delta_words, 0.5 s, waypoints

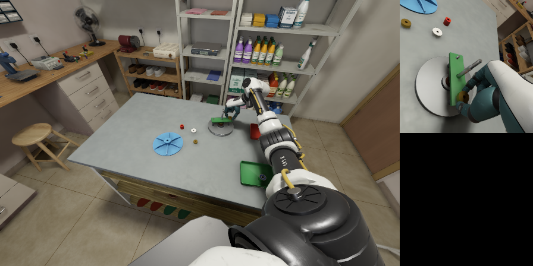R 185 539 642, 0 100 0, -91 0 42, 8, tips 16 30 124, 15 62 125, 7 45 63, -10 42 56, -22 41 51. Base. Head -33 45. Camera 1460, 1 73 69, 100 -1 0

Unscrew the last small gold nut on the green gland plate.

R right 1 up 2 away 1 cw 16 open 6t500495500i500505500m500499500r500500500l500499501 B500500500
